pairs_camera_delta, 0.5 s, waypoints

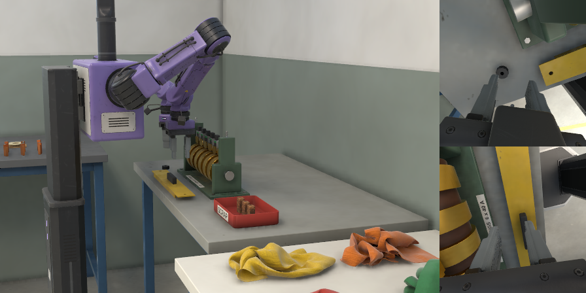R -137 29 2214, 0 99 16, -95 5 -30, 37. L -201 -10 2521, 0 99 17, -30 16 -94, 44. Base. Camera 1356, 0 -98 -17

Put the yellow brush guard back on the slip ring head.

R: position x=-35 y=+49 z=+50 rotation rx=+0.5 ry=+0.0 rz=+0.0 | L: position x=-18 y=+58 z=+38 rotation rx=+0.4 ry=-4.7 rz=-0.8
